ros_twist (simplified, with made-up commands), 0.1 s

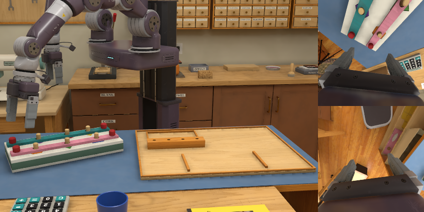R 324 -133 167, 0 0 -100, 0 100 0, 94. L 614 322 146, 21 5 -98, -24 97 0, 94. Base. Camera 925 1455 501, -57 -77 -27, -80 60 0

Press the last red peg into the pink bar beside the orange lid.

right_twist: {linear: {x: 0.000, y: 0.000, z: 0.000}, angular: {x: 0.00, y: 0.00, z: 0.00}}
right_gripper: {position: 0.094}
left_twist: {linear: {x: -0.167, y: -0.043, z: 0.091}, angular: {x: 0.00, y: 0.00, z: 0.00}}
left_gripper: {position: 0.094}
cmd_vel: {linear: {x: 0.000, y: 0.000}, angular: {z: 0.00}}
